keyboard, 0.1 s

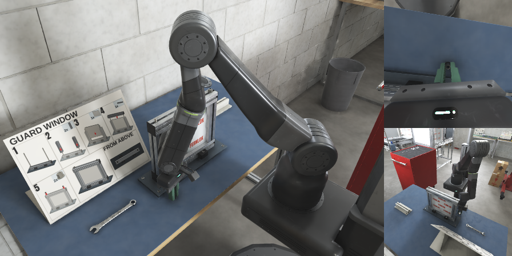R -59 830 718, 0 100 0, -53 0 -85, 12. Base. Camera 1608, 0 60 80, 100 -1 0

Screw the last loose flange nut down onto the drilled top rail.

> a1 r11 q1 x12
